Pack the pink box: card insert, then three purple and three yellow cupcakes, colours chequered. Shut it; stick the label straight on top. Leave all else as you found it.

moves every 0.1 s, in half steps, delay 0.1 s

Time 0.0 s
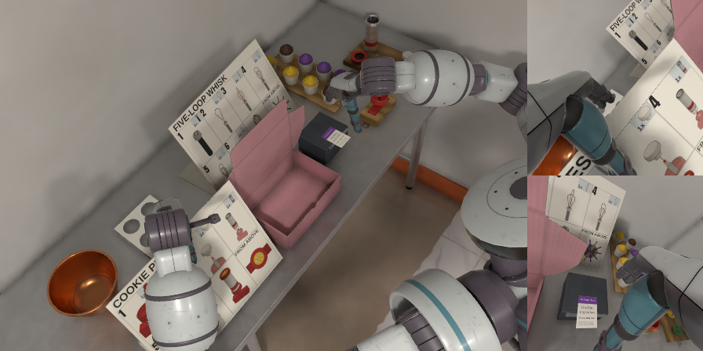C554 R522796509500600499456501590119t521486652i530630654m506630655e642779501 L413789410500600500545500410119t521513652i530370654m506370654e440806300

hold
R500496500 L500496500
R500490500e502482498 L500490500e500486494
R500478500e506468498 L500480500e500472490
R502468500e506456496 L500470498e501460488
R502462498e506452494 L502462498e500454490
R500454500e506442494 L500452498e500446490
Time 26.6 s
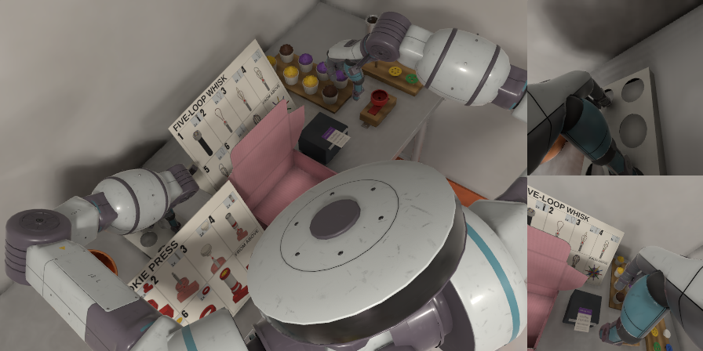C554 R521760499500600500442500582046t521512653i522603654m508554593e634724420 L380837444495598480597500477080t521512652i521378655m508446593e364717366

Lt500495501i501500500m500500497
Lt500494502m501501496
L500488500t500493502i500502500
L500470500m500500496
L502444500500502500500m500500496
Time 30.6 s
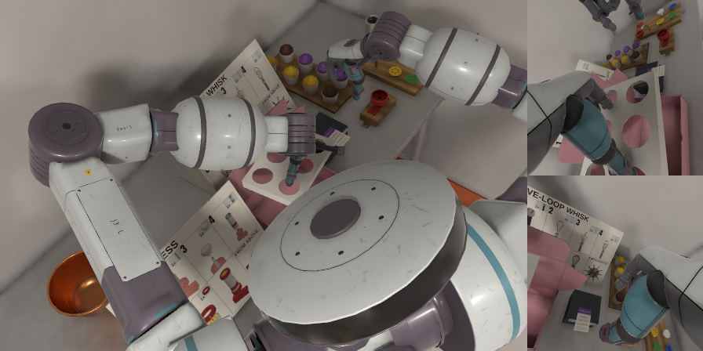C554 R521760499500600500442500582046t521512653i522603654m508554593e634724420 L483771451479598501495500400077t521511653i522383656m509446584e392670387

L497616522502514498500e497588518
L495618522500514498500e484618509
L495616520500512498500
L495608520502512498500e484618495
L495588518502510500500e486604489
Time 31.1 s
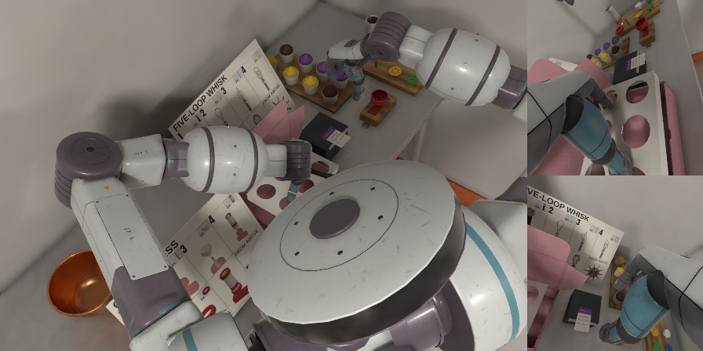C554 R521760499500600500442500582046t521512653i522603654m508554593e634725420 L484800456479598503483499401077t521511653i522383656m509446584e392694392

L495566512502508500500e488578489
L496540506
L496520502
hold
hold
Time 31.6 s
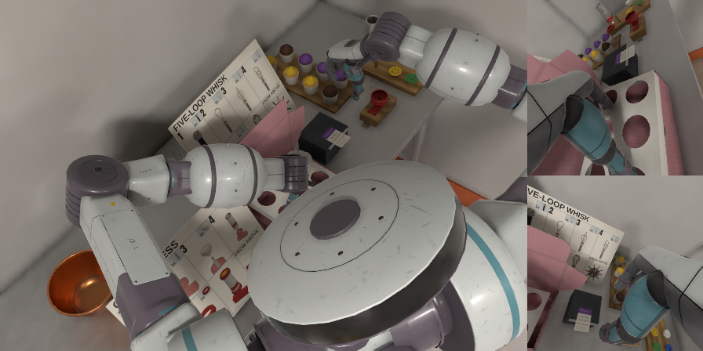C554 R521760499500600500442500582046t521512653i522603654m508554593e634724420 L483812459479598505478500402077t521511653i522383656m509446584e391710391

hold
L489498514
L483500525
L483522523500498500500
L494552510e508532502
L498570500e512544503
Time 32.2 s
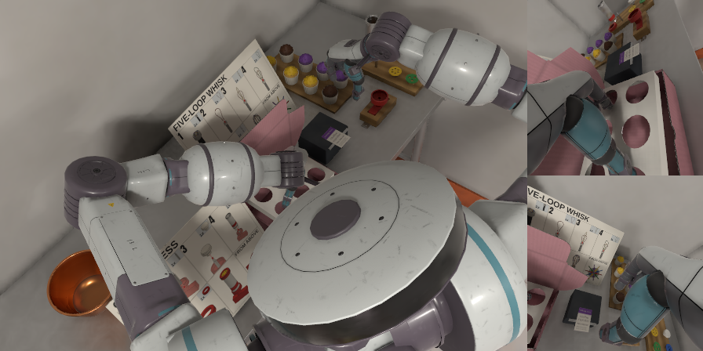C554 R521760499500600500442500582046t521512653i522603654m508554593e634724420 L481813462479598505479500402077t521511653i522383656m509446584e390711390

L500566500e504562494
L500558500e497576484
L498554498e499566484
L498538500e502540492
L500528502
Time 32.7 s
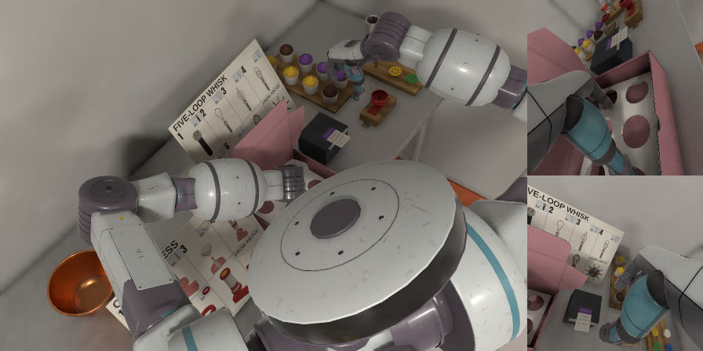C554 R521760499500600500442500582046t521512653i522603654m508554593e634725420 L481829462480598504479500402077t521511653i522383656m509446584e391726389

L502528498
L502522500
L500512502
hold
hold
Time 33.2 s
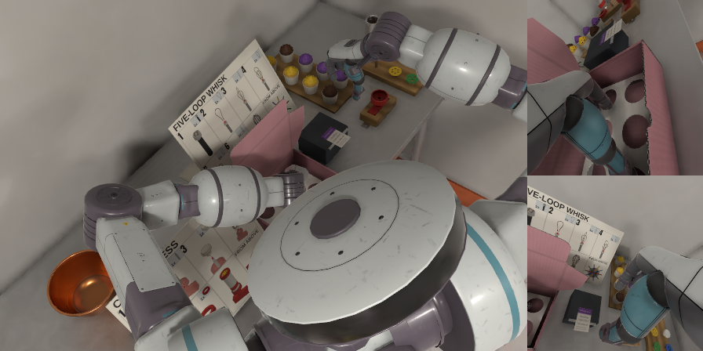C554 R521760499500600500442500582046t521512653i522603654m508554593e634724420 L481834463479598505479500402077t521511653i521383656m509446584e392730388

hold
hold
Rt500503500i500496500 Lt500497501i500499500
Rt500507500i500493500 Lt500499500
Rt500510500i500490500 Lt500501500
Rt500511500i500489500 L500500500
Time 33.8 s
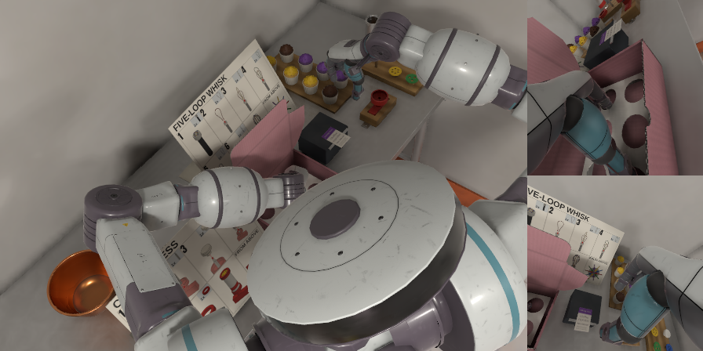C554 R521760499500600500442500582042t521515653i522600654m508554593e634725420 L481835462480598505479501402078t522511653i521381656m509446584e392731388

Rt500510500i501489500 Lt500502500i500499500
Rt500510500i501489500
Rt500509500i501495500 Lt500503499i500496499
Rt500503500i500496500
Rt500504500i500498500 Li500496499m500500501
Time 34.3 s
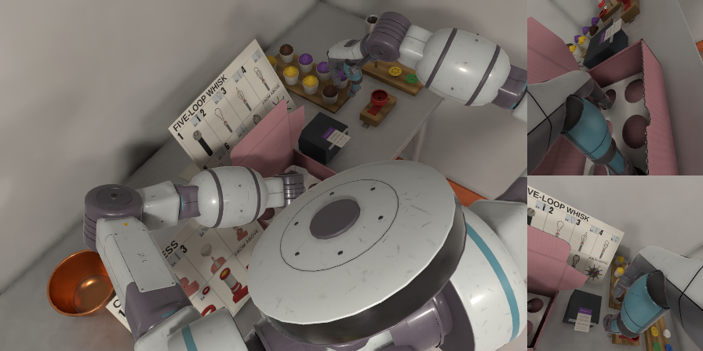C554 R521760499500600500442500582019t521530654i523585655m508554593e634725420 L481835462479598505479500402080t521514652i521381656m509446584e392731388

Rt501504499i501494499m500500499 Lt501500500i500495499m500500505
Rt500501500i500499500m500501500 Lt500499500i500494498m500500506
Rt500504499i500497499 Lm500500506
Rt500508498i500493498m500500497 Lt500499500i501495498m500500504
Rt500499500i500501500m500500501 Lm500500503
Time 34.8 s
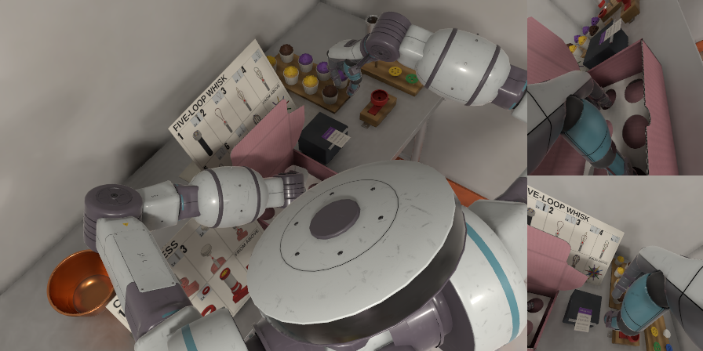C554 R521760499500600500442500582013t522534653i523581654m508554592e634725420 L481835462479598505479500402083t522514651i521376654m509446589e392731388

Rt500497501m500500501
hold
hold
hold
R496508492 L500488500
R489520479500498500500 L500466500e494474502
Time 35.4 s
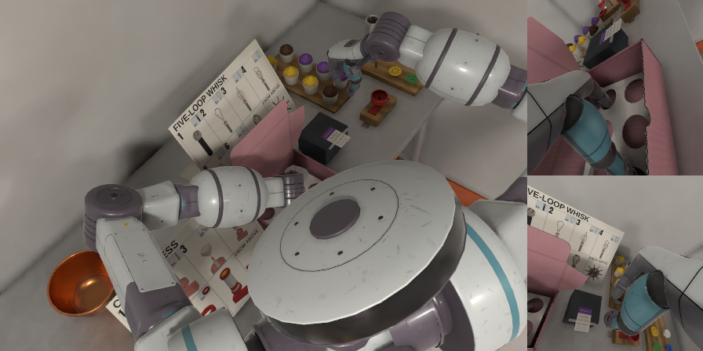C554 R521760499500600500442500582014t521534654i523582654m508554593e634725420 L481835462479598505479500402082t522514652i522376655m509446593e392731388

R480536461500494500500 L498442498e488458501
R471552443500492500500 L494428494e480450499
R463566430500490500500 L487422473498496498500e466450490
R459572424500490500500 L476414453498492496500e451450476
R457568424500490500500 L465408436500488496500e440448463
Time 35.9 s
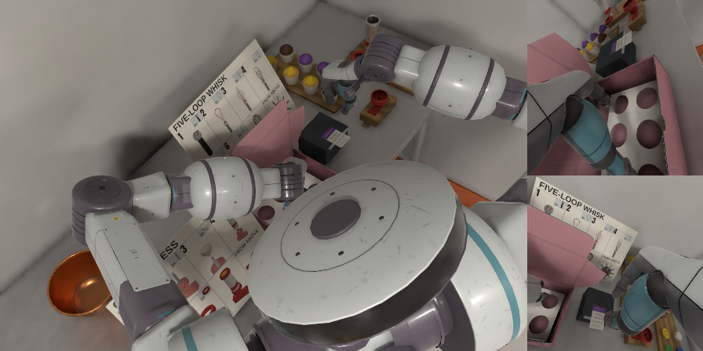C554 R515770489500600500438500579015t521534654i523582654m508555593e635727418 L480821460480598505480500402082t522514652i522376655m509446593e388721387

R458570422500490500500 L459410428500488496500e438448457
R460574422498490500500 L461412426498488496500e440448457
R459572424500490500500 L461412428498488496500e442448453
R459572424500490500500 L461410430498486496500e444448451
R460572422500490500500 L459410430498486496500e446446447
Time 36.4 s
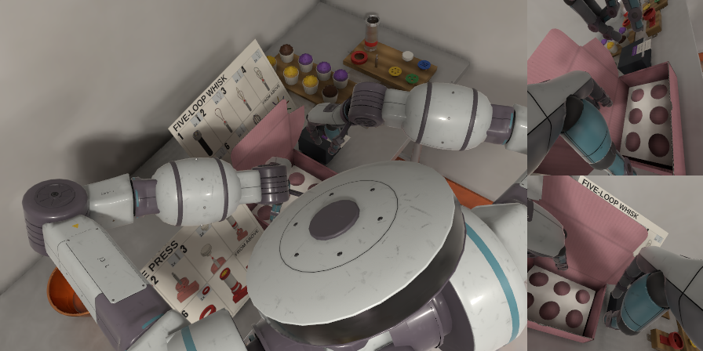C554 R505788469500600500432500573015t521534654i523582654m508555593e634734417 L471799443484599504489502401082t522514652i522376655m509446593e373709377

R460572422498490500500 L451412432496486496500e445446439
R458570422500490502500 L443414435496488496500e441446429
R461570426500490500500 L431418443498486494500e438448417
R465566430500492500500 L422424450498486494500e436452407
R470550447500494500500 L410428462498486496500e437456395
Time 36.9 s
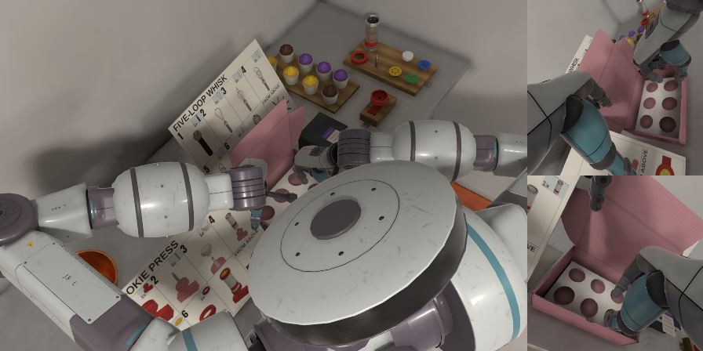C554 R495806450500600500426500567015t521534654i523582654m508555593e629746416 L458777427489599502501502400082t522514652i522376655m509446593e358696360

R478538459500494500500 L399436473498488496500e441462385
R487524475 L391446485498488496500e445472379
R495512488 L386458497498490496500e453482382
L384468507498490496500e461490390
L381476515500490496500e471498401
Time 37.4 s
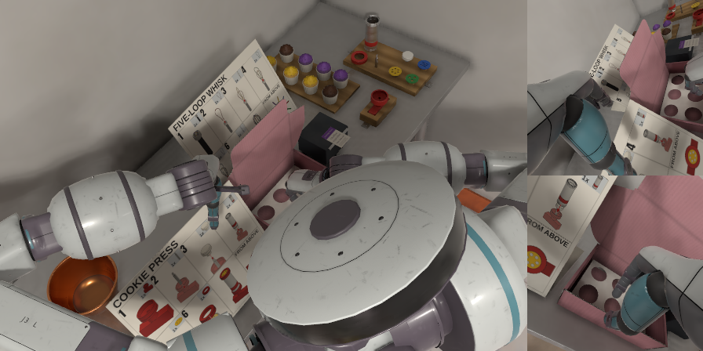C554 R490814441500600500423500564015t521534654i523582654m508555593e626753415 L433762420493600501511502401082t522514652i522376655m509446593e344688331

R500500502 L381482519500492498500e476502411
L381484523500492498500e482502421
L381488525500492498500e487504433
L381488527500492496500e491506442
L381486527500492498500e492504450
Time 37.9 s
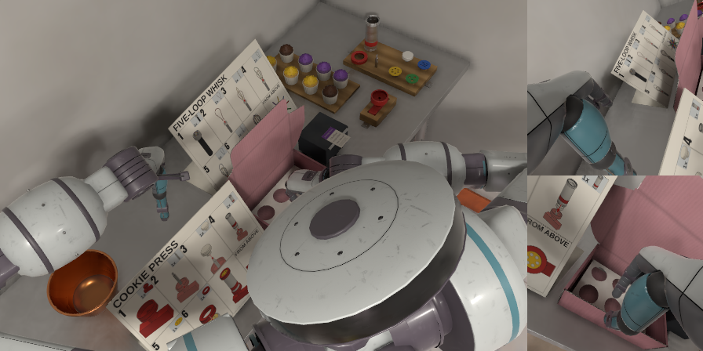C554 R490815441500600500423500564015t521534654i523582654m508555593e626753415 L404757425496600500518501402082t522514652i522376655m509446593e338689309

L381488525500492498500e494504458
L381490525500492498500e496506466
L383488527502494498500e497504472
L385488525502494498500e499502480
L393494523500494498500e499502488
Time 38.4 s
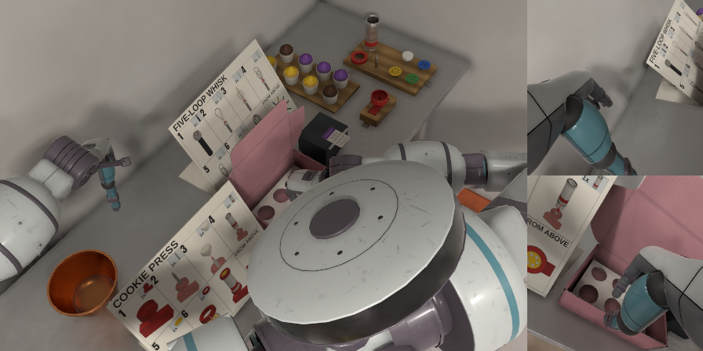C554 R490814441500600500423500564015t521534654i523582654m508555593e626753415 L374754431498600500524500403082t522514652i522376655m509446593e337690299

L411494520500494498500e500500496
L433492515502496500500
L460496508
hold
L496500500500498500500
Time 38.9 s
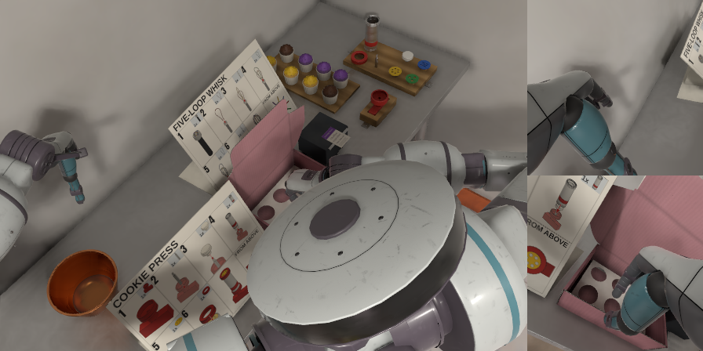C554 R490814441500600500423500564015t521534654i523582654m508555593e626753415 L354752436500600500528500404082t522514652i522376655m509446593e337690298

hold
hold
hold
hold
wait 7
R504514498 Lt499496501i499500500
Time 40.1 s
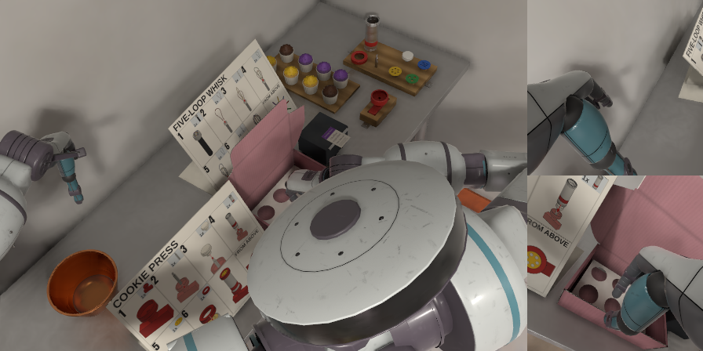C554 R490814441500600500423500564015t521534654i523582654m508555593e626753415 L353752436500600500528500404082t522514652i522376655m509446593e337690298

R506530496 Lt499490502i499504500
R506540496 Lt500486502i500507500
R502538498 Lt500492501i500509500
R500534500 Lt500495500i500503499
R500528500 Lt500497500i500503500
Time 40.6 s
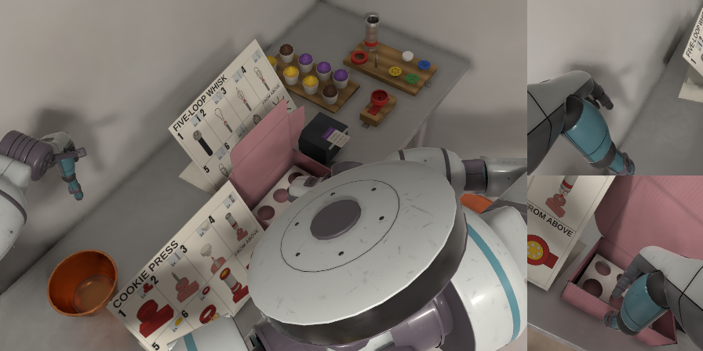C554 R491822440500600500423500564015t521534654i523582654m508555593e626755413 L353752436500600500528500404066t521501654i522385655m509446593e337690298

R500518500 Lt500496500
Li500504500m500500499
Lt500500499i500501500m499500500
Lt500499500
Lm500500501
Rt500505500i500499501
Rt500507500i500497501
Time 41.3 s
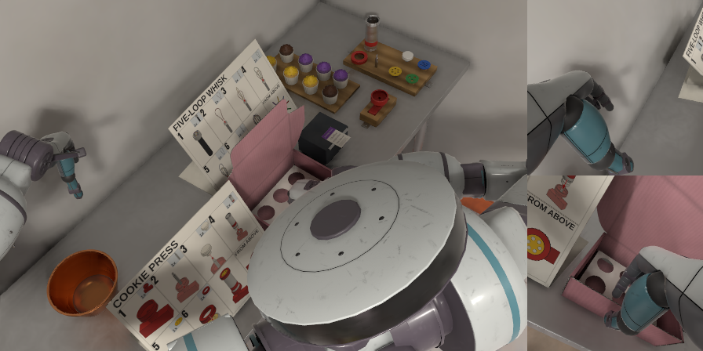C554 R491825440500600500423500564015t521534654i523582654m508555593e626757412 L353752436500600500528500404061t521498653i522387655m508446593e337690298

hold
Rt500506500i500494500
Rt500505500i501493500
Rt500505500i501493500
Rt500505500i501493500
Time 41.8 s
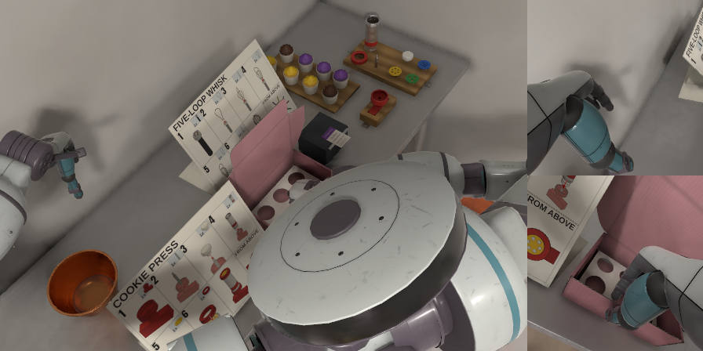C554 R491825440500600500423500564003t522542654i524577655m508554593e626757412 L353752436500600500528500404060t521497653i522387655m509446593e337690298

Rt500505500i501493500
Rt500505500i501493500
hold
Rt500504498i500496498m500500499
Rt500507497i501493497m500500496
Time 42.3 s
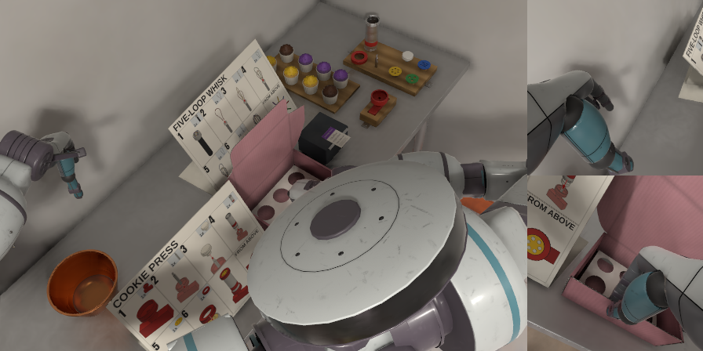C554 R491825440500600500423500564000t522548654i525568656m508554593e626757412 L353752436500600500528500404060t521497653i522387655m509446593e337690298

R498500506t500509496i501491496
R495500520t501509497m500500496
R492498534m501500496
R492500540m501500496 L500500502
R490500540m500500496
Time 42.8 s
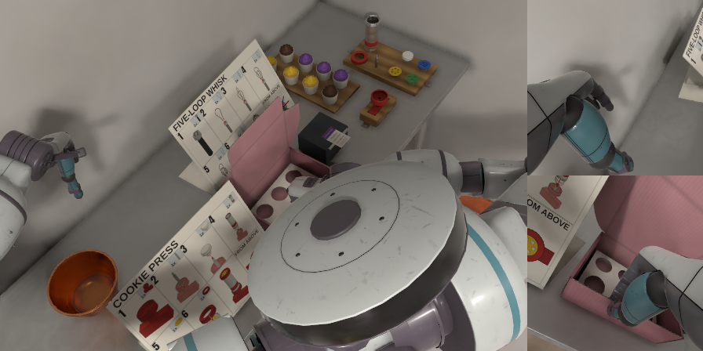C554 R490825444500600500423500564000t522549653i525567655m508555588e625757413 L353752436500600500528500404060t521497653i522387655m509446593e337690298

R490500538m500500496
R490498538
R490500538m500500496
R490500536
R492500534
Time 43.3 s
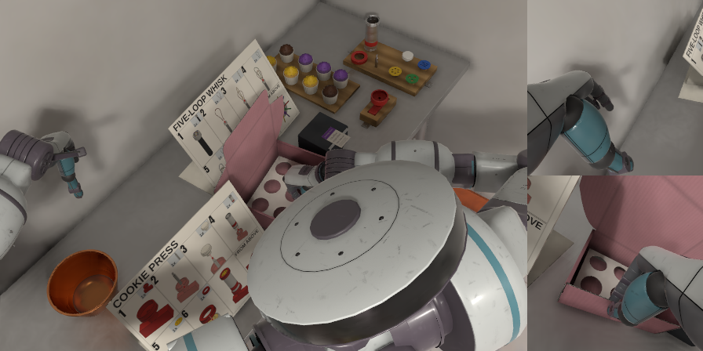C554 R488825453500600500423500564000t521549653i525566655m509555582e621757416 L353752436500600500528500404060t521497653i522387655m509446593e337690298

R495500526m500501498
hold
hold
hold
R500500500500504500500t502511497i502490497
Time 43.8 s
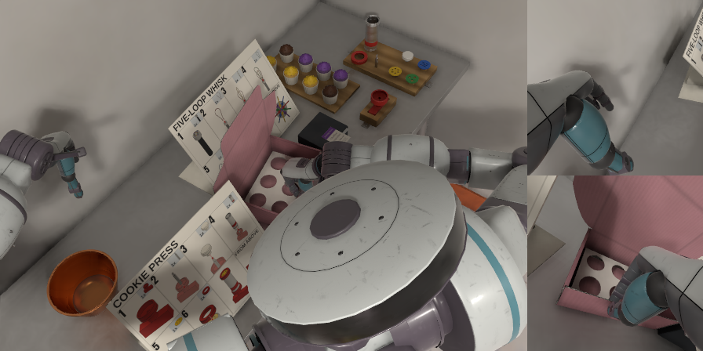C554 R487825458500600500423500564000t521549653i525566655m509556579e619758417 L353752436500600500528500404060t521497653i522387655m509446593e337690298

R500500500500508500500t503518493i503482493m500500501e498500502
R500500500500512500500t504522492i504478491
R500498500500514500500t504522491
R500500500500516500500m500500499
R500500500500518500500
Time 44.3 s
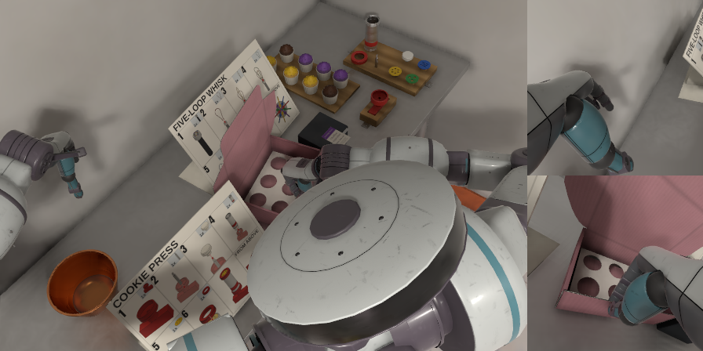C554 R487825458500600500429500570000t520550652i525566655m509556580e619759417 L353752436500600500528500404060t521497653i522387655m509446593e337690298

R500500500500518500500
R500500500500518500500
R500500500500516500500
R500500500500514500500
R500500500500510498500
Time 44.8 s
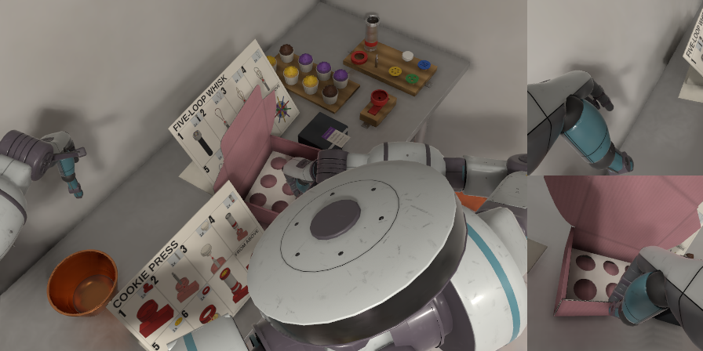C554 R487825458499600500440500580000t519551652i525565655m509556579e617762416 L353752436500600500528500404060t521497653i522387655m509446593e337690298

R500500500500508498500t507521492
hold
hold
R490500490500498500500t508520493i503481492
R481500479500494500500t508517494i503484493
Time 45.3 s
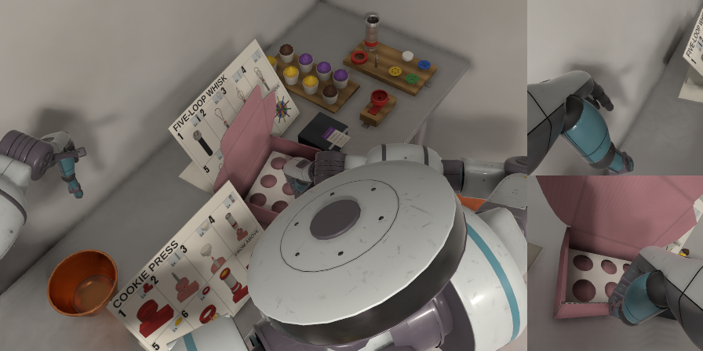C554 R487825458500600500444500583000t519551652i525565655m509556579e616764415 L353752436500600500528500404060t521497653i522387655m509446593e337690298

R473502473500492500500t508515495i502486494
R473500473500492500500t506514495i501487495
R475500475500492500500t505513495i500488495
R479500477500494500500t505513496i501488496
R487500485500496500500t505512496i502489496
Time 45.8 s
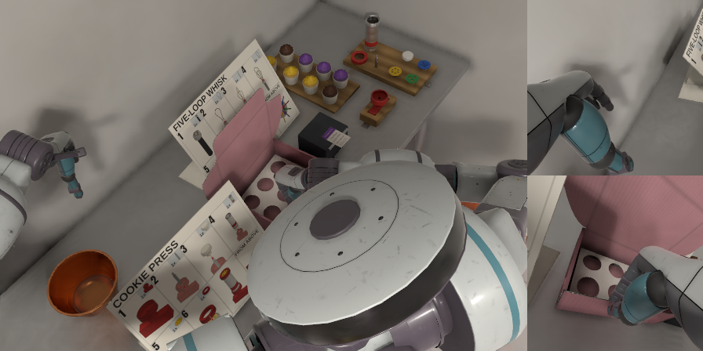C554 R481825452500600500438500579000t521550653i525566655m509556579e613767416 L353752436500600500528500404060t521497653i522387655m509446593e337690298

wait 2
Rt505511496
hold
Rt502506498i501495498
Rt499500500i500501500
R500498500
Rt500499500
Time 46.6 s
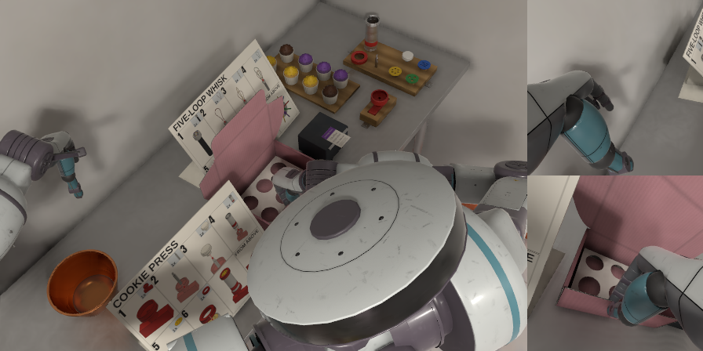C554 R479825451500600500438500578000t521549653i525568655m509556579e612768416 L353752436500600500528500404060t521497653i522387655m509446593e337690298

Rt501499500i500501500
Rt501499500
Rt501495500i499505500m500500501
Rt501490500i499509500m500499506
Rt500488500i498511500m500497506
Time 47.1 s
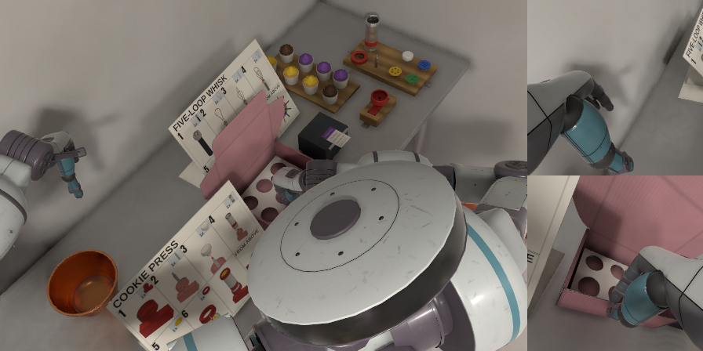C554 R479825451500600500438500578000t522545653i525571655m509556579e612768416 L353752436500600500528500404060t521497653i522387655m509446593e337690298

Rt499488500i498512500m500499508
Rt499489500i498512500m500500504
Rt500488500i499512500m500500503
Rt500488500i498511499m500500503
Rt500488500i499511499
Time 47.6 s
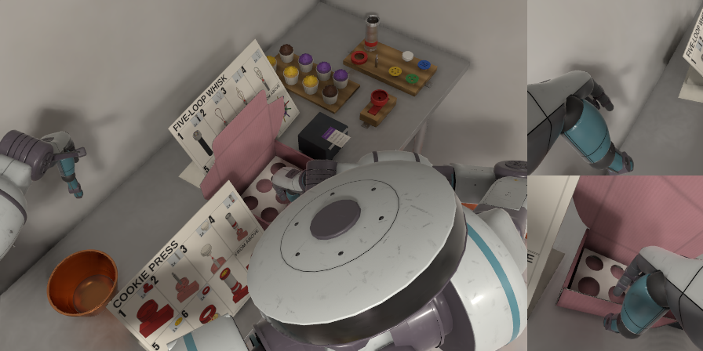C554 R479825451500600500438500578024t521527653i522589655m509554588e612768416 L353752436500600500528500404060t521497653i522387655m509446593e337690298

Rt500490500i499510500m500501505
hold
hold
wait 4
R500498500
hold
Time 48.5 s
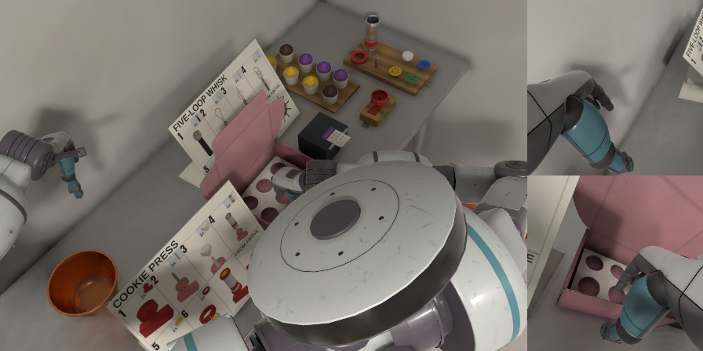C554 R479825451500600500438500578041t521516653i521600655m509555593e612768416 L353752436500600500528500404060t521497653i522387655m509446593e337690298

R500498500
R500488500
R500470500e501484512
R500454508
R499448520500498500500
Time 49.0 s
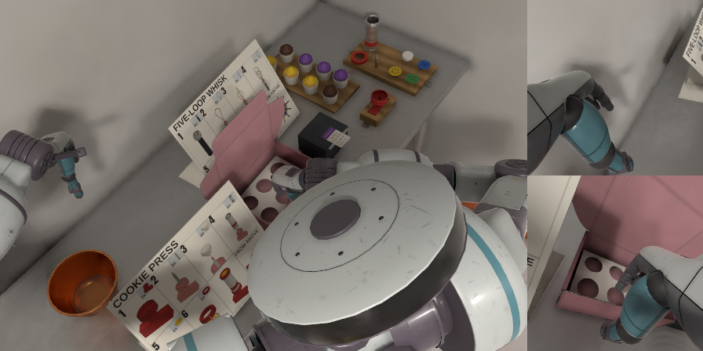C554 R479822451500600500438500578041t521516653i521600655m509555593e612766417 L353752436500600500528500404060t521497653i522387655m509446593e337690298

R498456548500494500500
R496476580500492498500
R497492606500490500500
R495498616500488500500
R497498612500490500500
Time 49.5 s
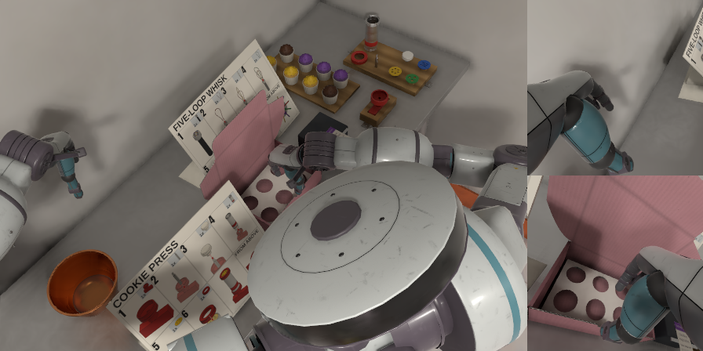C554 R479814462500600500434500576042t521516653i521600655m509555593e610761422 L353752436500600500528500404060t521497653i522387655m509446593e337690298

R499502602500492500500e479482527
R504508580500494502500
R511516555502496502500
R511516529
R509508512
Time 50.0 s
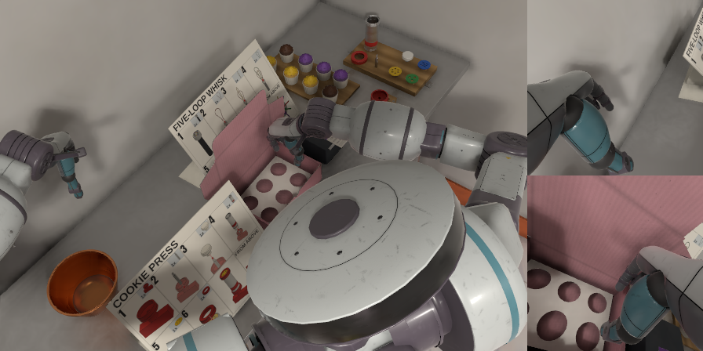C554 R479815488500600499429501570042t521516653i521600655m509555593e605757428 L353753436500600500528500404060t521497653i522387655m509446593e336690298

hold
R500500500
hold
hold
hold
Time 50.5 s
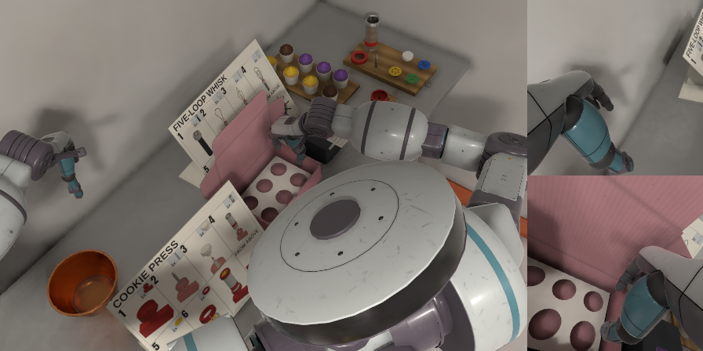C554 R480816489500600500429500570042t521516653i521600655m509555593e606758427 L353752436500600500528500404060t521497653i522387655m509446593e336690298

R506510504500492500500
R510524506500486500500
R512548511
R510560510500496500500
R511548515
